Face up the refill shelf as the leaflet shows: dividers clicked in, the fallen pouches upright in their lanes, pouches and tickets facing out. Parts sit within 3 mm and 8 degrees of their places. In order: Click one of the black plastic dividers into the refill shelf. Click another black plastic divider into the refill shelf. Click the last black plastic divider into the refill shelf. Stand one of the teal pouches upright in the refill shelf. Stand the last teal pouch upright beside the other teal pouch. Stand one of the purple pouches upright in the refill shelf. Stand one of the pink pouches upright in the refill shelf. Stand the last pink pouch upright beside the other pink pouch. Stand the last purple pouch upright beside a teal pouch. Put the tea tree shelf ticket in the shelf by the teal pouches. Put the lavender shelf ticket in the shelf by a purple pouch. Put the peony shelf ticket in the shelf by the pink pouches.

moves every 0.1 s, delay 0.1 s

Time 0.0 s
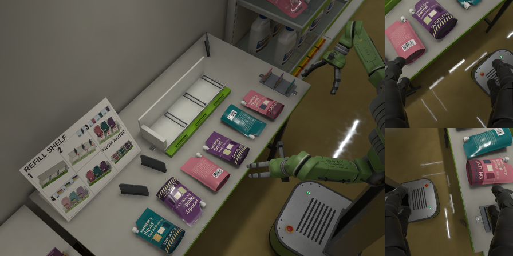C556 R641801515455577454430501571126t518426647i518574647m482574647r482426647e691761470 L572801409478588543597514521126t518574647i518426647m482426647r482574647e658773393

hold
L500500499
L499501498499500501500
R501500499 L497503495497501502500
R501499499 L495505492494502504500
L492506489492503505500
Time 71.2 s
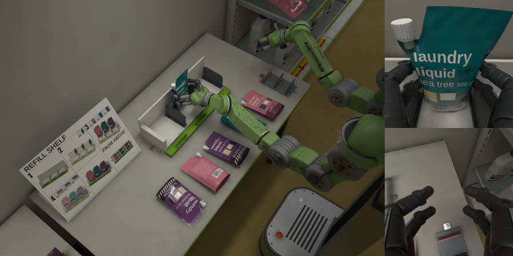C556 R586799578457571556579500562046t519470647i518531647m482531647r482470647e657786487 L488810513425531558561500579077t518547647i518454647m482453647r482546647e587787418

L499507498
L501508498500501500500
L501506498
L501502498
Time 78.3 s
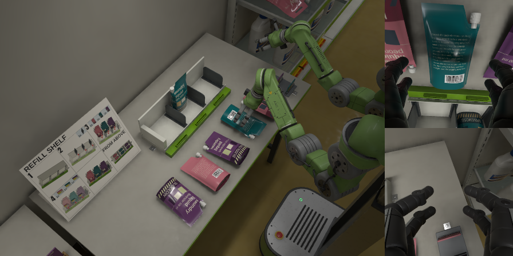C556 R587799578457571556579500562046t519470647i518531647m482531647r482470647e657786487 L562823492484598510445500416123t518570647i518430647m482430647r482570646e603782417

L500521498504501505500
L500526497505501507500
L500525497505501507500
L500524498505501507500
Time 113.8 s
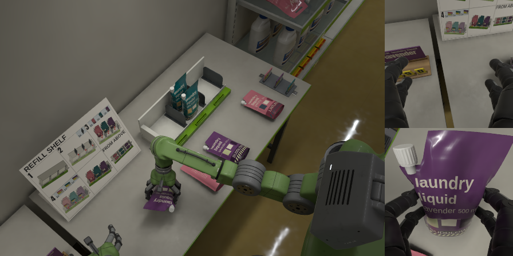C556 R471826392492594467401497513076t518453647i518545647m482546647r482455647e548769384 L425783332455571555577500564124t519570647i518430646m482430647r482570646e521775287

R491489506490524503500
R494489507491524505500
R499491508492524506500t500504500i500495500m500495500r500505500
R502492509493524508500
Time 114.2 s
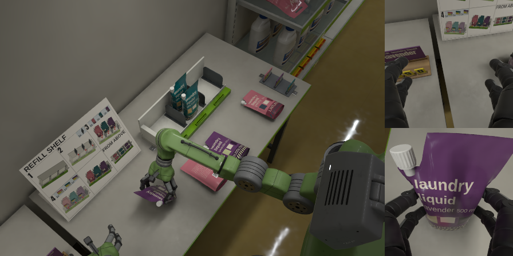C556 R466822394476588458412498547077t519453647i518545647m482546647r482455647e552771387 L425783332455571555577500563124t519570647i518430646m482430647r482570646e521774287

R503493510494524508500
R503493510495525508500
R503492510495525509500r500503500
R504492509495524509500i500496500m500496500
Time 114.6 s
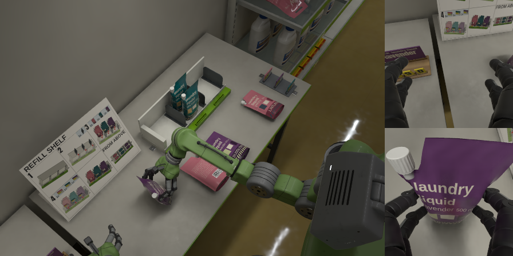C556 R466820398455581462431495572077t519453647i518545647m482546647r482456647e563778384 L425783332455571555577500563124t519570647i518430646m482430647r482570646e521774287

R504492509494524509500t500503500
R503493509494524509500m500497500
R503493509495524509500
R503492507496524509500m500496499r500503499
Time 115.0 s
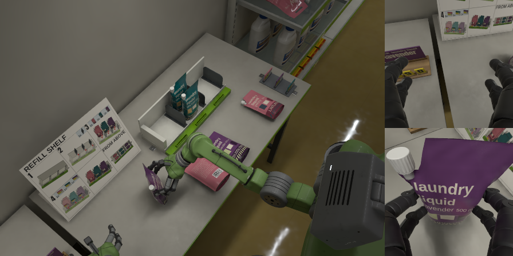C556 R466817403432570479466496594077t518452647i518545647m482546647r482456647e575785379 L425783332455571555577500563124t519570647i518430646m482430647r482570646e521774287

R505493505497525510500t500505499i500495499m500495499r500504499
R507492503499525510500i500494499
R510491500501524511500t500505500i500495500
R511489498503524512500t500504500m500497500r500503500
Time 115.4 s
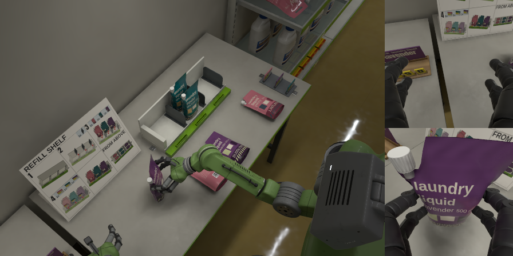C556 R467814406420560503502498600076t518453646i518545646m482545647r482456647e586790371 L425783332455571555577500563124t519570647i518430646m482430647r482570646e520774287

R512490497504524512500t500503500i500496500r500502500e526512484 Le499499500
R512489496504523513500i500496500
R512490496504523512500m500497500
R511491496504522512500r500502500
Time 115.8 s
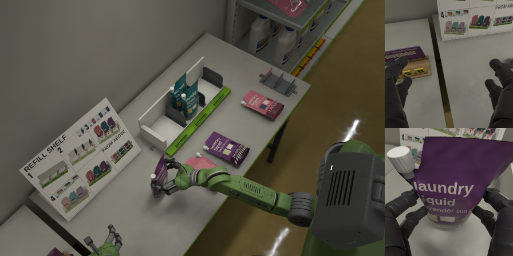C556 R472810406417546533536497593077t518453646i518545647m482546647r482456646e597794365 L425783332455571555577500564124t519570647i518430646m482430647r482570646e521774287

R509491497504518510500
R507493498503513507500t500503500i500497500
R504495499502507504500
hold
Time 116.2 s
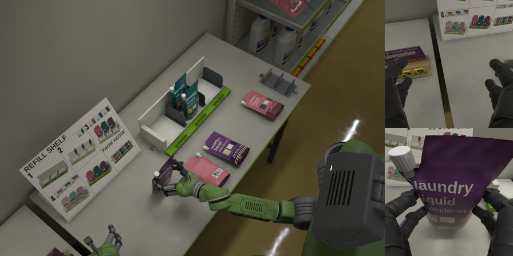C556 R475807406424533556559500581077t518452646i518545647m482546647r482456646e599797363 L425783332455571555577500564124t519570647i518430646m482430647r482570646e521774287

R502499500501501500500
hold
hold
Rm500498500
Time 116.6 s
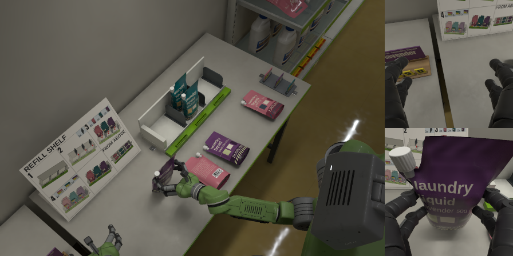C556 R475806406425532558561500579078t518452646i518546647m482546647r482456646e599798363 L425783332455571555577500564124t519570647i518430646m482430647r482570646e521774287

B501493500
B503480500
B504466500
L505497506499500501500 B505454500
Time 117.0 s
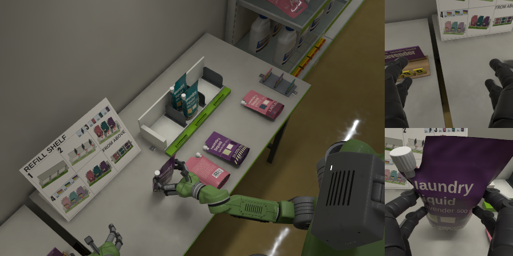C556 R476806407425531558561499579078t518452646i518546647m482546647r482456646e600798366 L426783333456571555577499564124t519570647i518430646m482430647r482570646e522774290

B507445501
B508440501
Rm500497500 B508440501
B507444500
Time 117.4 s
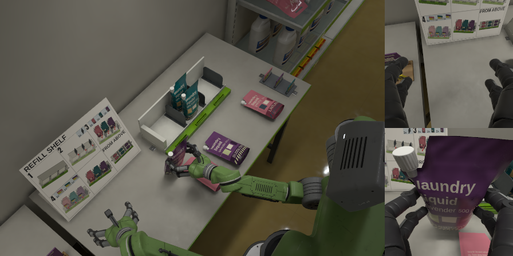C556 R488806428425532558561500579078t518452646i518546647m482546647r482456646e612798385 L438782354455571554577500564124t519570647i518430646m482430647r482570646e533774309

L500500496 B506452500
B504463500
B503476501
hold
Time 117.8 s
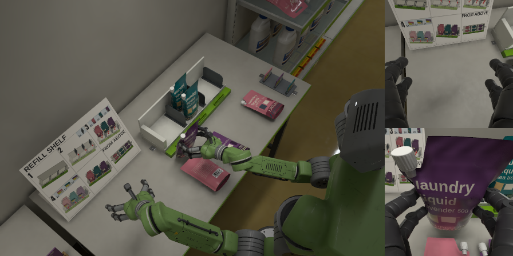C556 R498807445425532558561500579078t518452646i518546647m482546647r482456646e622798403 L448783371455571554577501564124t519570647i518430646m482430647r482570646e544774327

hold
hold
B500499500
hold
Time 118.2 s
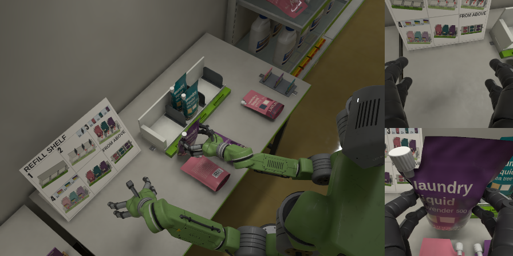C556 R499806447425532558560499580078t518452646i518546647m482546647r482456646e623798405 L449783373455571554577500564124t519570647i518430646m482430647r482570646e545774329

hold
hold
R503486508500500500500
R504473516500500499500
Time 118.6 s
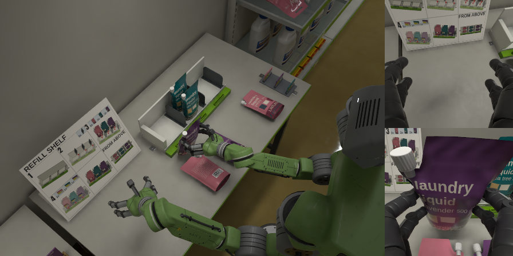C556 R500806449425532558561500580078t518452646i518546647m482546647r482456646e623798406 L450782375455571554577500564124t519570647i518430646m482430647r482570646e545774330

R505461525499500499500
R507457531499499499500
R509453535499499499500r500502500
R512456538499500498500
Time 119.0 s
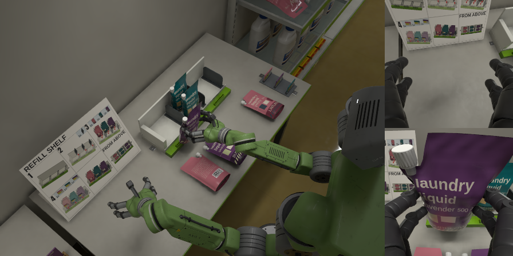C556 R501793458425534557560500580078t518452646i518546647m482546646r482456646e621794407 L449783374455571554577500564124t519570647i518430646m482430647r482570646e545774330

R515462541498500497500
R519469544498500497500
R524477546498500498500
R529487547498500498500
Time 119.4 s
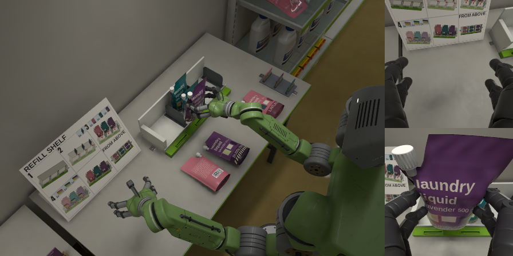C556 R507778476426538555559499581078t518452646i518546647m482546646r482456646e616787411 L450783374455571554577500564124t519570647i518430646m482430647r482570646e545774330

R533497546498500497500e499500514 Le499500499
R536506543498499497500e502504513
R537517539498499497500
R536525534499500498500
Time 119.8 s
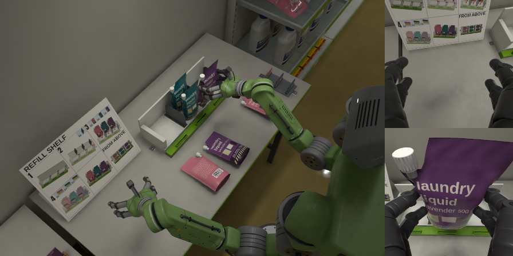C556 R520777495427543553558500581078t518452646i518546647m482546646r482456646e616787417 L450783374455571554577500564124t519570647i518430646m482430647r482570646e545775330

R535533528499501498500
R533537524499500498500
R531540522499500498500
R526538522499500498500
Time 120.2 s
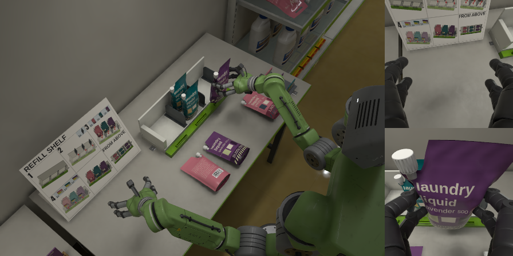C556 R533788507428546552558499582078t518452646i518546647m482546647r482456646e621790417 L450783374455571554577500564124t519570647i518430646m482430647r482570646e545775330

R509530524
R490520528
R474510528500501500500
R467504527
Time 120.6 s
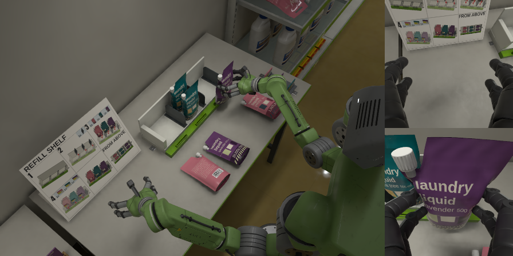C556 R538804519428549550557499582078t518452646i518546647m482546647r482456646e620792422 L450783374455571554577500564124t519570647i518430646m482430647r482570646e545775330

R464501525
R464501525
R464501525
R465500524
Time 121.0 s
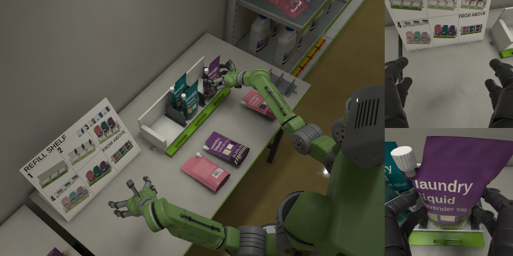C556 R524807531429549550558500582078t518452646i518546647m482546647r482456646e610789435 L450783374455571554577500564124t519570647i518430646m482430647r482570646e545775330

R471499519
R479498514
R489497506
R496496500
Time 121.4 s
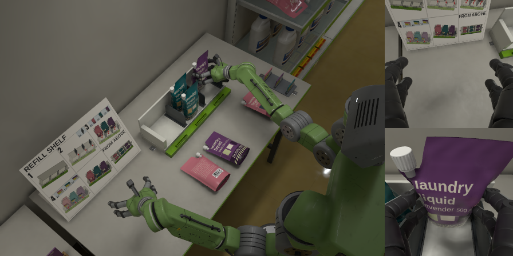C556 R512809540429549550558500582078t518452646i518546647m482546647r482456647e601784445 L450783374455571554577500564124t519570647i518430646m482430647r482570646e545775330

hold
hold
hold
hold
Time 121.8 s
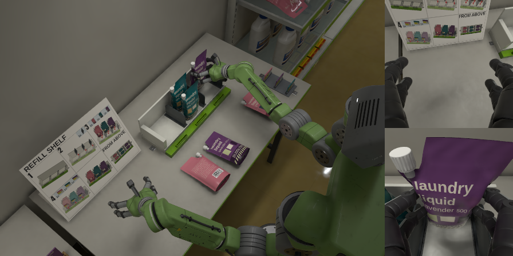C556 R510808541429549551558499582078t518452646i518546647m482546647r482456647e600783446 L450783374455571554577500564124t519570647i518430646m482430647r482570646e545775330

R500497498
hold
R500497498
hold
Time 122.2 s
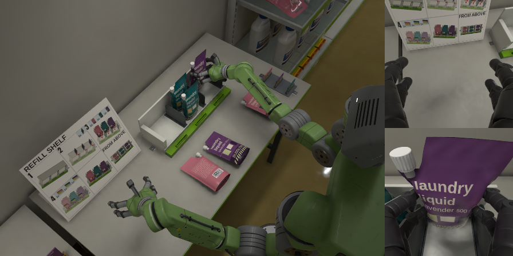C556 R510808541429549551558499582078t518452646i518546647m482546647r482456647e600783446 L450783374455571554577500564124t519570647i518430646m482430647r482570646e545775330

R501497498
hold
hold
hold
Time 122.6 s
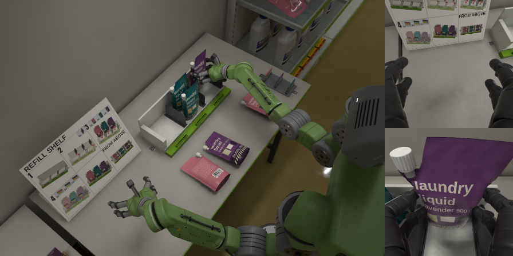C556 R510808541429549551558499582078t518452646i518546647m482546647r482456647e600783446 L450783374455571554577500564124t519570647i518430646m482430647r482570646e545775330

R504503500500499500500
R506508501
R505511500500499501500
R503509500
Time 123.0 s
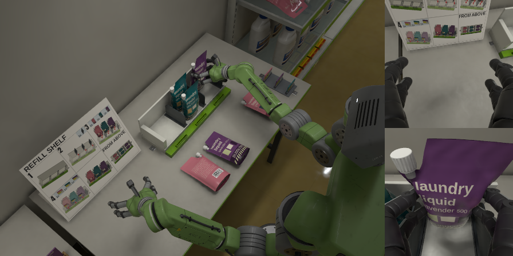C556 R511810541429549550557499582078t518452646i518546647m482546647r482456647e600784446 L450783374455571554577500564124t519570647i518430646m482430647r482570646e545775330

R502508499
R502506499500500500500
R501503498
hold
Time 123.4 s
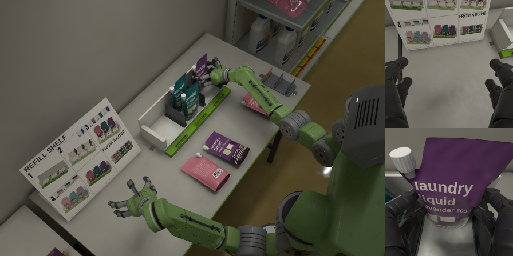C556 R511815541428549550557500582078t518452646i518546647m482546647r482456647e601785446 L450783374455571554577500564124t519570647i518430646m482430647r482570646e545775330

hold
hold
R502500499
Rt500499500i500501500m500502500r500497500
R502499498t500492501i500509501m500509501r500489501
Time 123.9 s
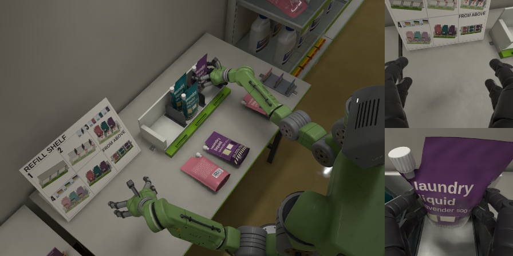C556 R511815541428549550557500582078t518452646i518546647m482546646r482456647e601785446 L450783374455571554577500564124t519570647i518430646m482430647r482570646e545775330

Rt500488500i500514500m500514500r500485500
R501499499t500490500i500513500m500513500r500486500
Rt500493499i500508499r500492499
Rt500497500i500503500m500503500
